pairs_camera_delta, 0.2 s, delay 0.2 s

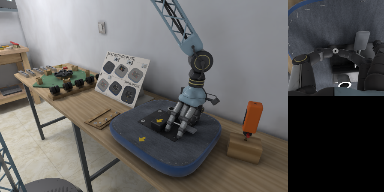R 201 121 769, -4 92 38, -75 22 -62, 13, tips 0 -20 158, 30 109 168, 0 16 161, -30 111 168. Base. Camera 1288, -2 -91 -43

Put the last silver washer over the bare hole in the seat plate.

position x=-1 y=-26 z=-12 grip=+2 thumb thumb_x=+0 thumb_y=+0 thumb_z=+0 index index_x=+0 index_y=+8 index_z=-5 middle middle_x=+0 middle_y=+1 middle_z=+0 ring ring_x=+0 ring_y=+7 ring_z=-5 | base forward=+0 left=+0 turn_left=+0.0
